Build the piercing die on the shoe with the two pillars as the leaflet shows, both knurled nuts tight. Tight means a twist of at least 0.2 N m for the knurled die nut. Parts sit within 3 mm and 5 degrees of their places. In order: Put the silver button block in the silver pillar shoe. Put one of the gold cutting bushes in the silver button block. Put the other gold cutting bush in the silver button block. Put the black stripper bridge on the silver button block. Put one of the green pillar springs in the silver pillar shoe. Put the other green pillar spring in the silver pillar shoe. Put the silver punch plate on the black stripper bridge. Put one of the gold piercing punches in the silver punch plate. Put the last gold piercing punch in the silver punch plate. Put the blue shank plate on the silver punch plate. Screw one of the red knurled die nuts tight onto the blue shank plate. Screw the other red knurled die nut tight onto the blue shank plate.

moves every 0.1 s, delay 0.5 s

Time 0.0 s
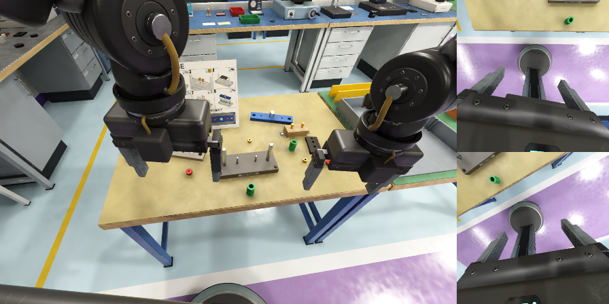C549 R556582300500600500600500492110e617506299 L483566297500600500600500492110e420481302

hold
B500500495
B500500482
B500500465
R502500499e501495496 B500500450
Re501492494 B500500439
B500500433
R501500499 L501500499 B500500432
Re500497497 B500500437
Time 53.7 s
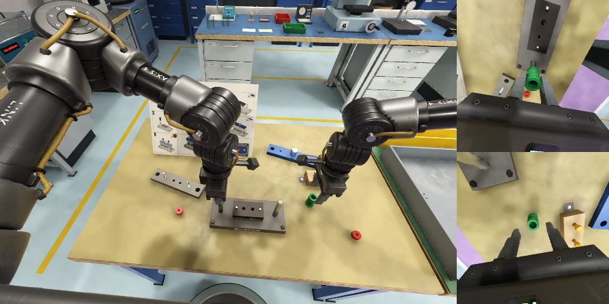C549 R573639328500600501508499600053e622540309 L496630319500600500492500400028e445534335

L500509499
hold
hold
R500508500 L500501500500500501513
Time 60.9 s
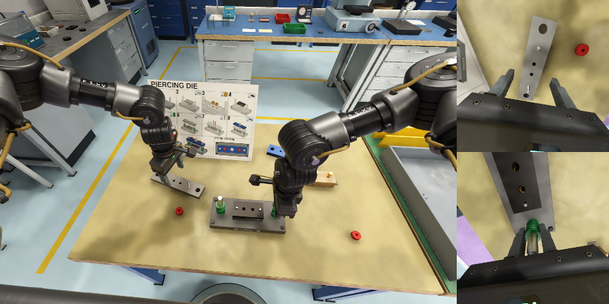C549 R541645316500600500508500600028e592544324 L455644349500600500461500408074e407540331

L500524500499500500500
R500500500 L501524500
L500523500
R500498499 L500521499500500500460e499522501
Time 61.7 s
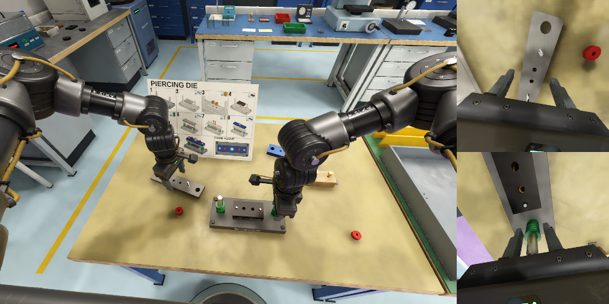C549 R541645316500600500508500600042e592545324 L455654349500600499461499408074e409548332

R510460508 L500500500500500500490
R520468517500500500496 L500500500500500500490
R533485529 L500500500500500500490
R542500537e536500485 L500499500
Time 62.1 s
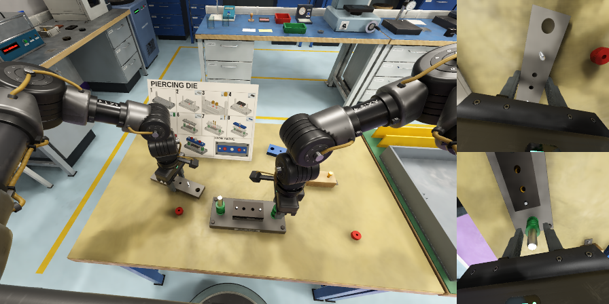C549 R541637316500600500508500600042e593538323 L455657349500600500461500408050e408552332

R548509541e534507486 L500493500
R549511542e530508487 L500485500
R548510541e524508489 L500474500
R549510540 L501468499
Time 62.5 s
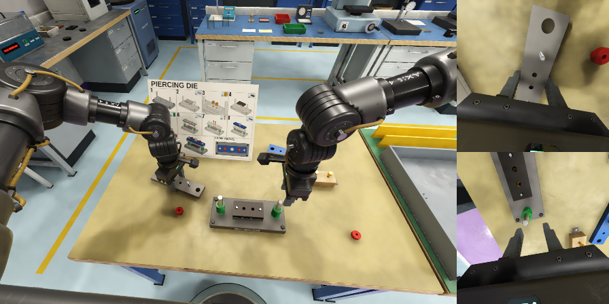C549 R547625322500600501508499600038e602529318 L455657349500600500461500408050e408553332

R546511537 L501467499
R541514533 L501474500
R528518523 L500484500
R514520512 L500493499
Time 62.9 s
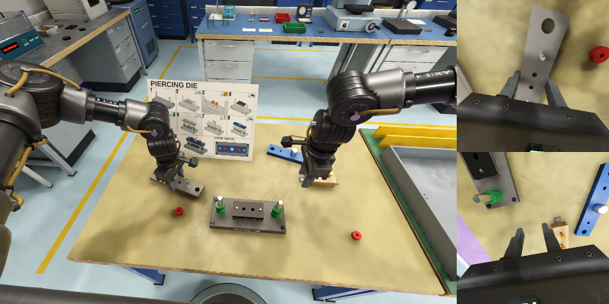C549 R566628338500600500508500600038e614531312 L455654348500600500461499408050e407550331

R504515503
hold
hold
hold
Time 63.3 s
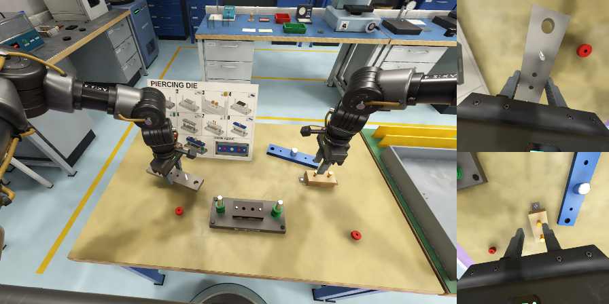C549 R582634351500600500508500600038e618536311 L454645349500600500461500408050e406544331

hold
L511492498500499500500
L522488496500497500500
L537482494500496500500
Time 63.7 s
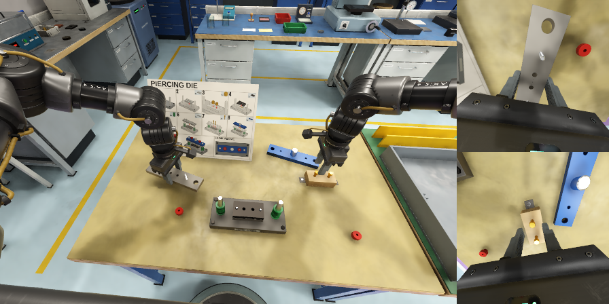C549 R583637352500600500508500600038e618538311 L455645349500600500461500408050e406544331

L546479492500495500500
L555476490501494500500e543489509
L557475488501493500500e549487507
L558475484500493500500e549487505
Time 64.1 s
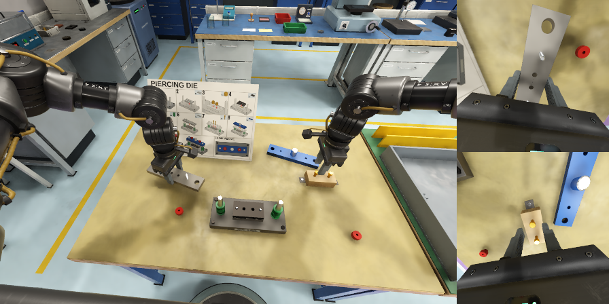C549 R583637352500600501508499600038e619538311 L459644348500600500463500407050e409543331

L556475479500493499500e549486501
L553474473500493499500e545486499
L549473468500493500500e545483496
L546474463500493500500e546475492
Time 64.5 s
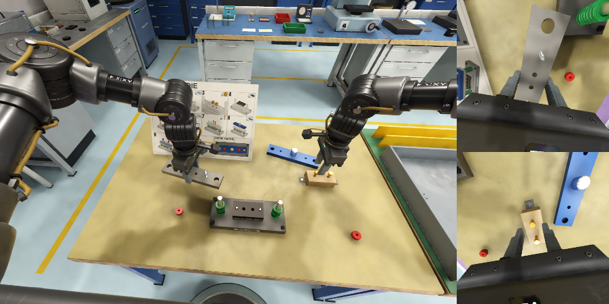C549 R583638352500600501508499600038e618539311 L478637345499600500471500404050e425540335

L543476460500494499500e545475489
L540478461500494499500e542481488
L536482464500494499500e537489489
L524495476500496500500e528500493
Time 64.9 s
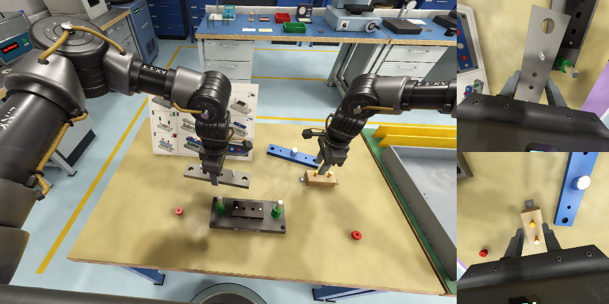C549 R583637352500600501508499600038e618538311 L499628335499600500481500402050e443535335

L513507486e517506497
L504509495e507507500
Le502502500
hold
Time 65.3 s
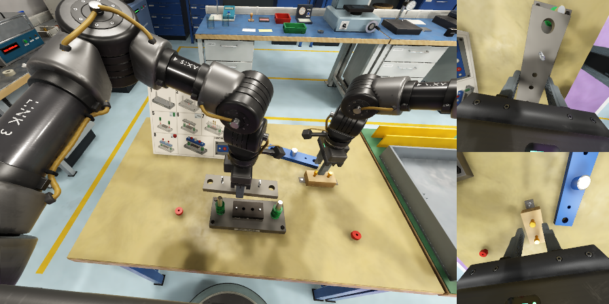C549 R583637352500600501508499600038e618538312 L515620321500600500491500400050e459528331

hold
hold
hold
hold
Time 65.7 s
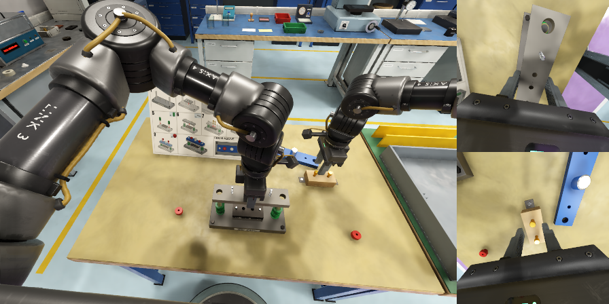C549 R583638352500600501508499600038e618538311 L518624317500600500492500400050e464531330

hold
hold
hold
L499496499
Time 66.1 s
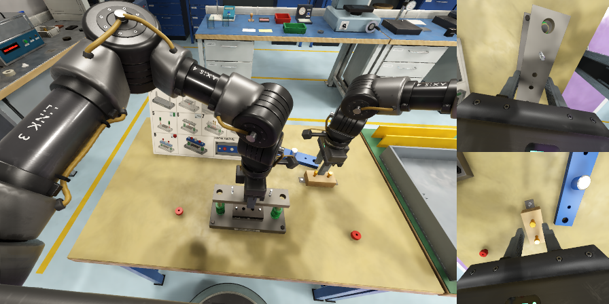C549 R583638352500600501508499600038e618539312 L518624317500600500492500400050e464531331

hold
hold
hold
L500501499500499500500
L500507498
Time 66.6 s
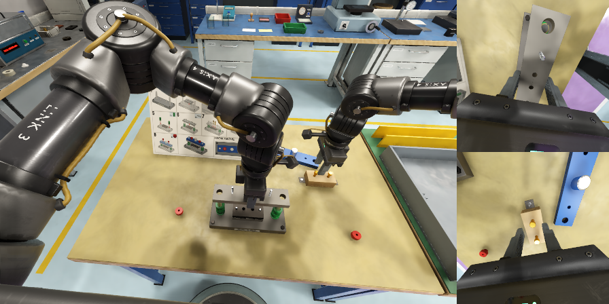C549 R583638352500600501508499600038e618539312 L518624317500600500492500400050e464531331

L500510498
L500508499
L499503500
L499499499
hold
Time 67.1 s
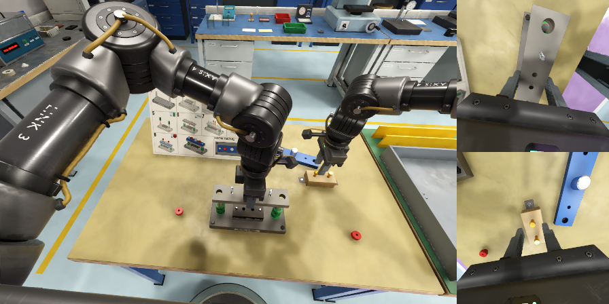C549 R583638352500600501508499600038e618539312 L518625317500600500492500400050e464532331

hold
L499506499e502505500
L500516499e503512501
L500521499e504515501
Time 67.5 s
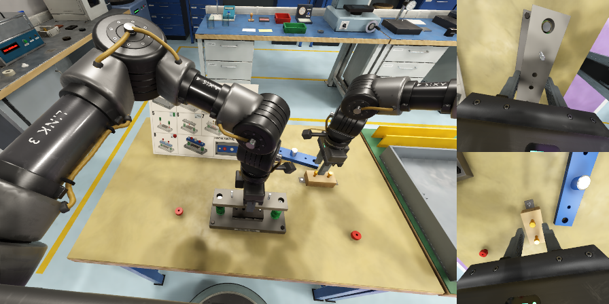C549 R583638352500600501508499600038e618538311 L518629317500600500492500400050e465535331

L499517500e502512501
L499508500e500507501
L499501499e501503500
Le500499500
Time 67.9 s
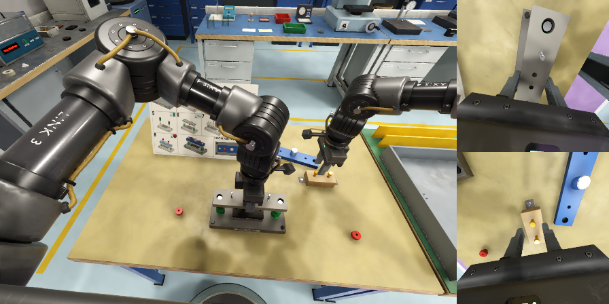C549 R583638352500600501508499600038e618538312 L518633317500600500492500400050e465537332

hold
hold
R500507500 L499501499500500500512
R500514499
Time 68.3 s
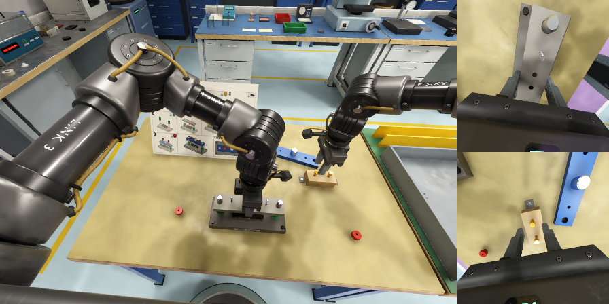C549 R583637352500600501508499600038e618538311 L518638317500600500492500400050e466542332

R500519499
R500517500500500500463
R499511501 L500500500
R499504500
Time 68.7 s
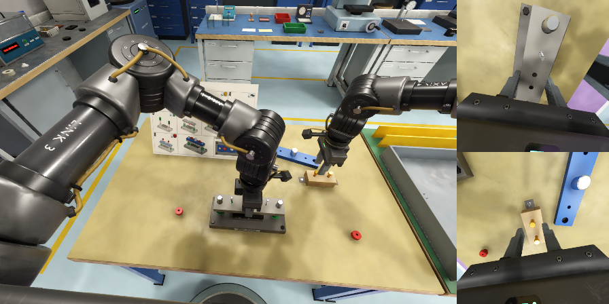C549 R583638353500600501508499600038e618539312 L518638317500600500492500400050e466542332

hold
hold
R500499500
L500498500
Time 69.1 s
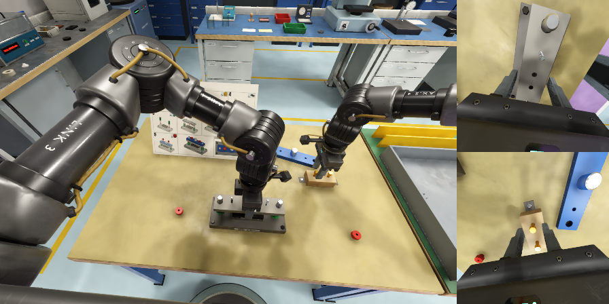C549 R583645353500600500508500600024e617544313 L518638317500600500492500400062e466542332

L500488500e499489499
L499476500e497480498
L494465500500498500500e490471498
L485463500500496500488
L466476501500491500500
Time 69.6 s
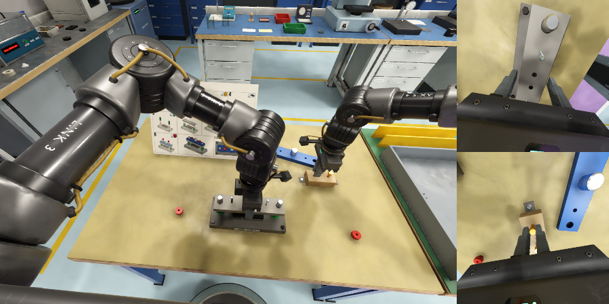C549 R583645353500600501508499600013e617544313 L518638317500600500492500400062e466542332

R499498500 L448494503500486500500
R499491500 L436507504500483500500
R499482500e499485499 L433510504499483500500e437507506
R500474500 L433510502499483500500e437505501
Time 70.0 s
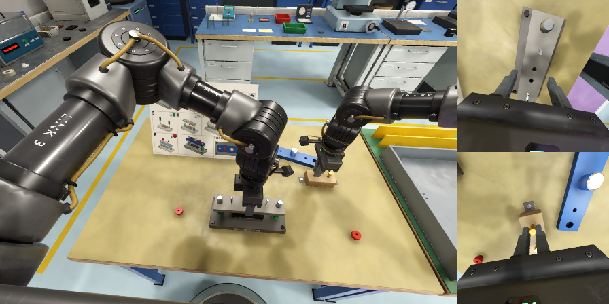C549 R583645353500600500508500600013e617544313 L517628318500600500494500400062e462532332

R500470499 L435510502500483501500
R500473499 L438515502500484501500
R500479499 L442522503500485501500
R500488501 L456531502500489500500
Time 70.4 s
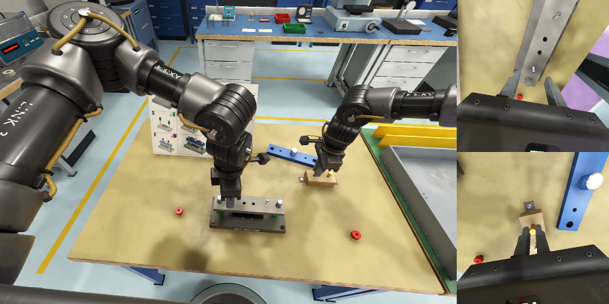C549 R583643353500600501508499600013e618541312 L497626319500600501513501401050e440533335

L471538502500493500500
L486536501
L496527500500498501500e500521501
L500515500e503509502
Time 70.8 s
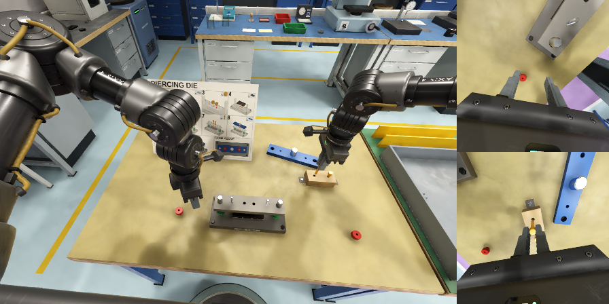C549 R583632353500600501508499600013e618534311 L472631320500600500534500406050e416537334

R501500499
hold
hold
hold
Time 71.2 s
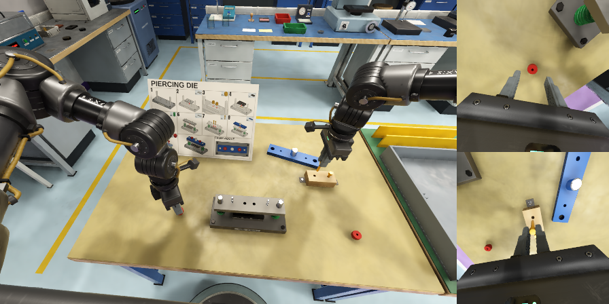C549 R583630353500600500508500600013e619534310 L461645320500600500543500410050e409549332

hold
hold
L501499500
hold
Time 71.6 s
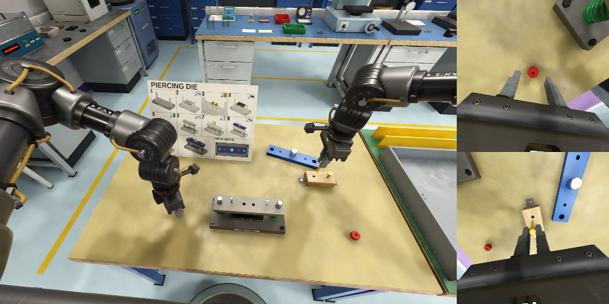C549 R583632353500600501508499600013e618534311 L461648320499600500543500410050e410551333

hold
hold
R496490498
R490481495
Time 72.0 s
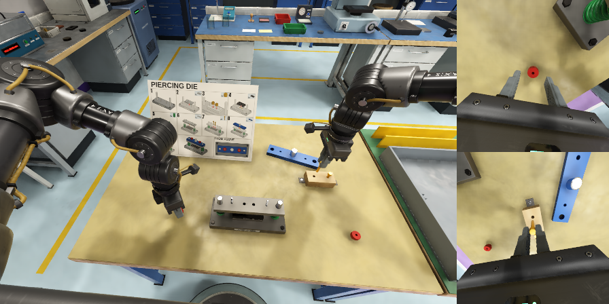C549 R583631353500600501508499600013e618534311 L462648321500600500543500410050e410550333

R475479487
R460486479
R450491474
R446493473e473493512
R444493472e468492513
R445493472e465493514 L500500500
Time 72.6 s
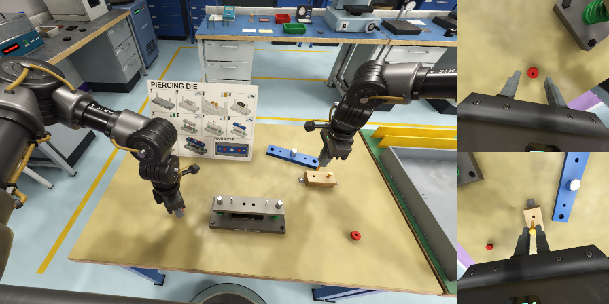C549 R580627351500600501508499600013e617531310 L462648321499600500543500410050e410550333

R444492471e462494514
R445493471e459493513
R445494471
R446493472
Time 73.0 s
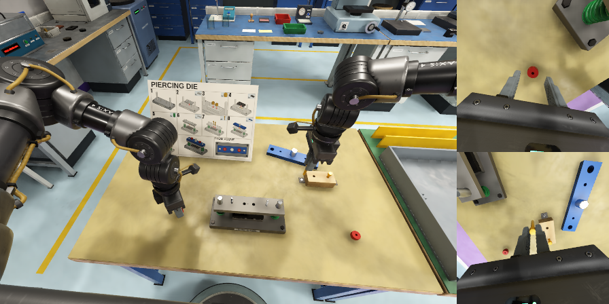C549 R561623342500600501508499600013e608528315 L462647321500600500543500410050e410550333

R449494474
R454494476500500501500
R464496481
R475497487
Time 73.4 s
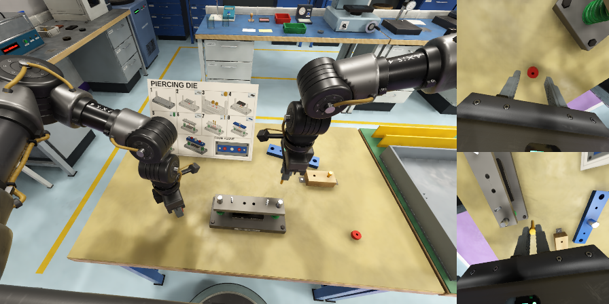C549 R539619330500600501508499600013e591525320 L462647321500600500543500410050e410549333

R488498493
R496499498
R500500500
hold
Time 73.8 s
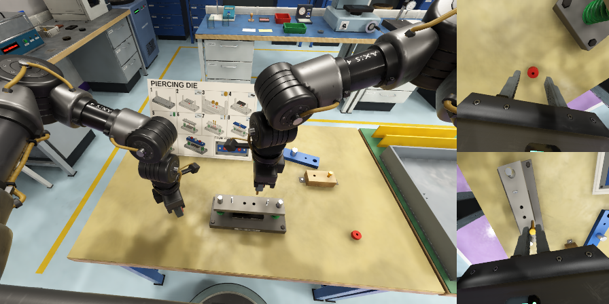C549 R520617320500600501508499600013e575524323 L462647321500600500543500410050e410549333

hold
hold
hold
hold
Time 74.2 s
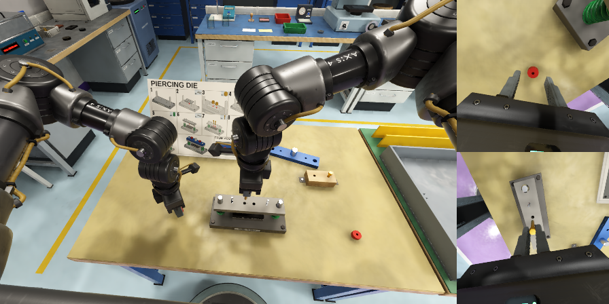C549 R515617318499600501508499600013e572524323 L462647321500600500543500410050e410549333

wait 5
R500508500
R500516500
R500520499e493512503
R499517500501500500500e495509503
R500511500
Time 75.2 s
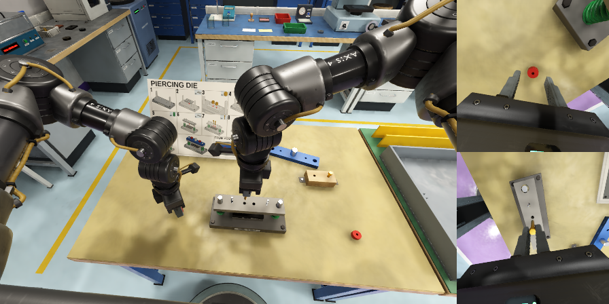C549 R515617318499600501508499600013e572524323 L462647321500600500543500410050e410549333

R500504499
hold
hold
hold
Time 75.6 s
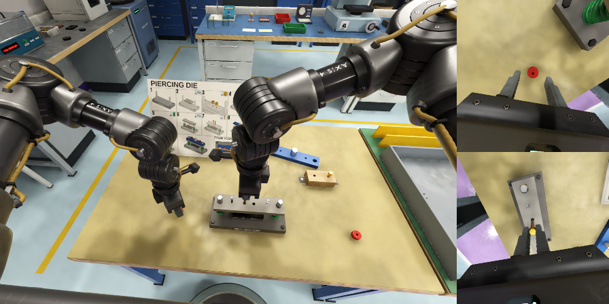C549 R515623318500600501508499600013e570528324 L462647321500600500543500410050e410549333

R500507500
R500514500
R500520500
R500521500
R500518500
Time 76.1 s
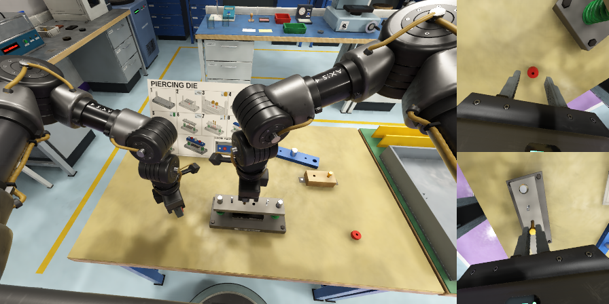C549 R515625318499600502508498600013e570529324 L462647321500600500543500410050e410550333

R500514500
hold
R500503499
hold
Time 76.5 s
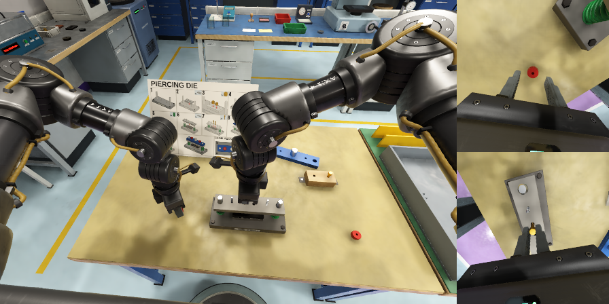C549 R515630318500600501508499600013e569534326 L462647321500600500543500410050e410550333

hold
R500502500500500500513
hold
hold
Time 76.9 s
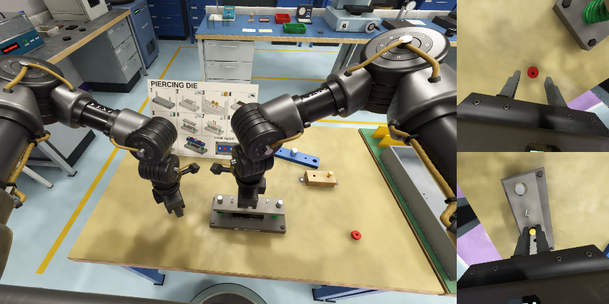C549 R515635318500600502508498600013e568537326 L462647321500600500543500410050e410550333

R500502497
R500496497
R500485497
R508480507
R522484521
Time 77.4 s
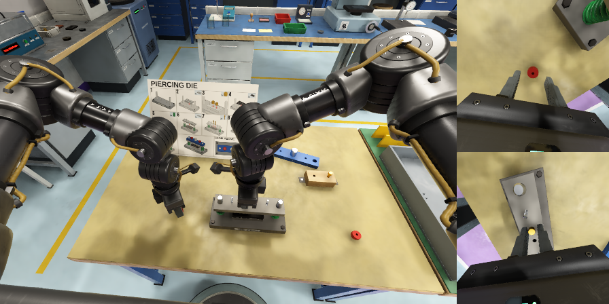C549 R515635318500600502508498600025e568537326 L462647321500600500543500410050e410550333

R535494533499500500512e537493496
R545502540e540498495
R550506541e541502494
R554508537e541504492
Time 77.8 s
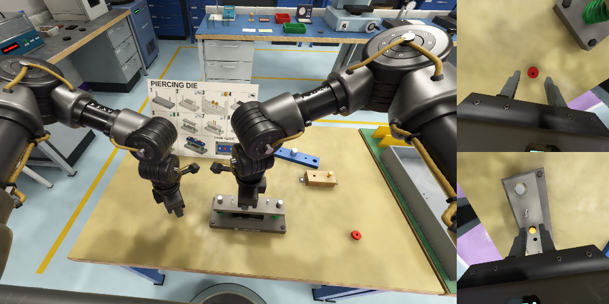C549 R515631318499600502508498600026e570534325 L462647321500600500543500410050e410550333

R557508530500501499500
R559507523
R562507518500500500500
R563508515
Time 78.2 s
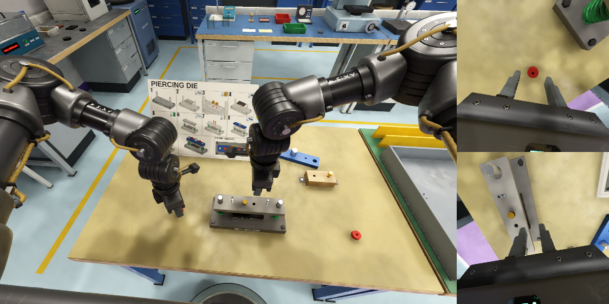C549 R529629331500600501508499600033e585533323 L462647321500600500543500410050e410550333

R563508513e541502481
R564507513e536501481
R560506512e531501482
R557506512
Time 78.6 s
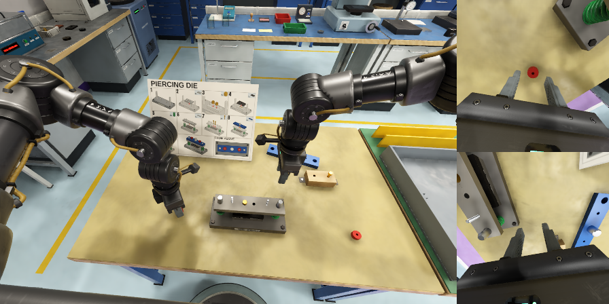C549 R552632342500600500508500600038e603534319 L462647321500600500543500410050e410550333

R548506510
R535505507
R522503504
Re505504497
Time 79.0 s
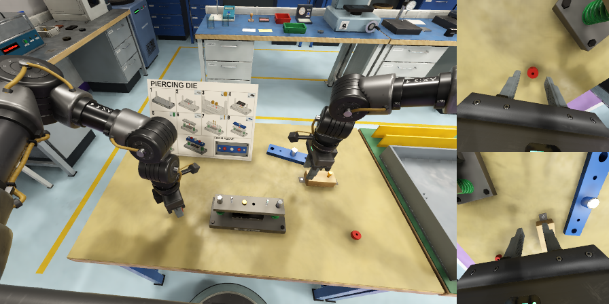C549 R576635348500600500508500600038e617535311 L462647321500600500543500410050e410550333

R502499501
hold
hold
hold
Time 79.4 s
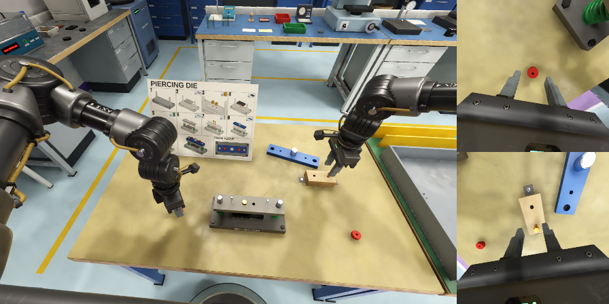C549 R594637351500600500508500600038e624537307 L462647321499600500543500410050e410550333

R500508500
R499515500
R499519500
R500517500
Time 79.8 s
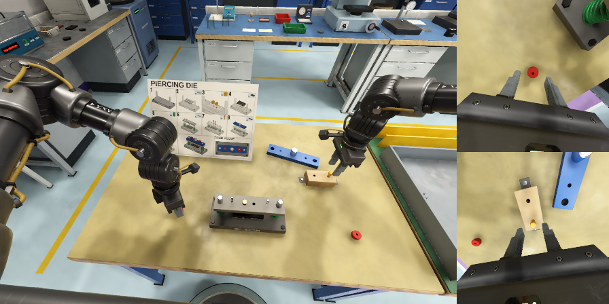C549 R595637352500600500508500600038e625538307 L462647321500600500543500410050e410549333

R500511500
R500504499
hold
R500499500501500500462
hold
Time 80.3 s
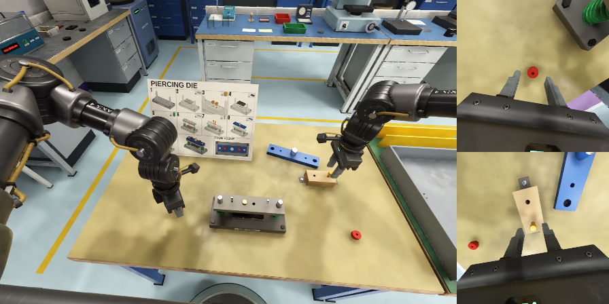C549 R595643352500600500508500600038e624542308 L462647321500600500543500410050e410549333

R500500500
hold
hold
hold
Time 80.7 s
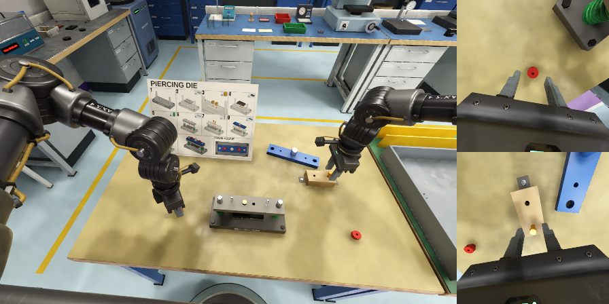C549 R595645352500600500508500600038e624543308 L462647321500600500543500410050e410549333

R500498500
R500491500
R500482500
R500474500
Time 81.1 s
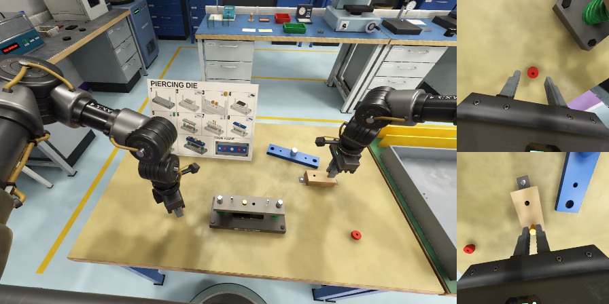C549 R595645352500600501508499600013e624543308 L462647321500600500543500410050e410549333

R500471499
R500473499
R500480500
R500489500
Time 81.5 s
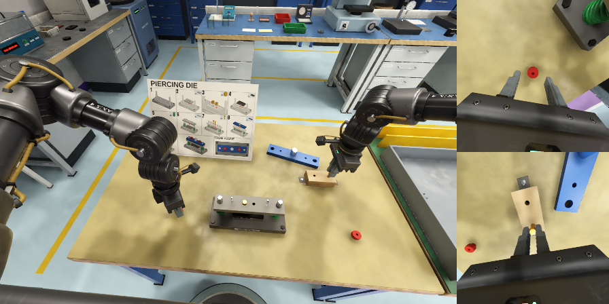C549 R595642352500600501508499600013e625541307 L462647321500600500543500410050e410549333

hold
hold
hold
R489498497
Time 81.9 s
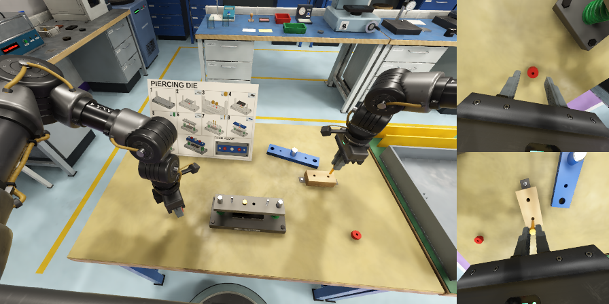C549 R595632352500600501508499600013e626535305 L462647321500600500543500410050e410549333

R476496494e489494507
R460493491
R449491488
R441489486499500500500
R438489485
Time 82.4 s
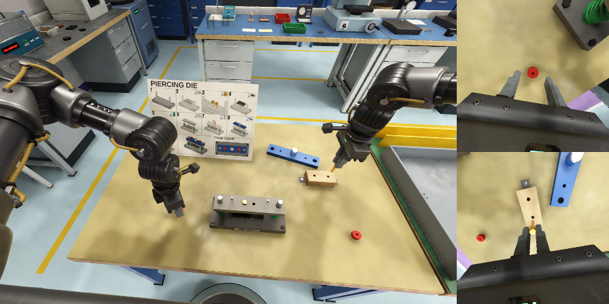C549 R595630351500600501508499600013e626534305 L462647321500600500543500410050e410549333

R437489485e461491519
R437490483e458491518
R439489480e458491516
R441489475e459491513
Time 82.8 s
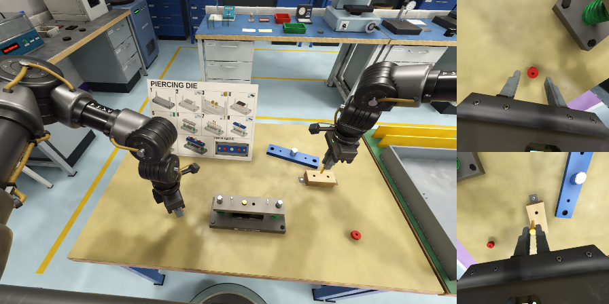C549 R579628348500600501508499600013e617532311 L462647321500600500543500410050e410550333

R444489469e460492511
R449489463
R455489461
R461491461
